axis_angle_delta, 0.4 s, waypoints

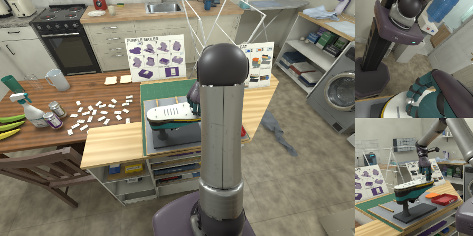R 456 -117 230, 0 0 -100, -70 71 0, 10, tips 14 33 124, 25 58 125, 7 58 126, -10 43 56, -22 42 51. Base. Camera 16 129 754, 62 -20 -76, -31 -95 0

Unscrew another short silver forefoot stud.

position: -0.1 -0.1 0.1; rotation: 0.00 0.01 -1.00 21.4; gripper: 2.4; thumb: 0.0 -0.6 0.0; index: 0.0 0.7 0.0; middle: 0.0 0.8 -0.1; ring: 0.0 -0.1 0.5; little: 0.0 -0.1 0.4
base: 0.0 -0.1 0.0
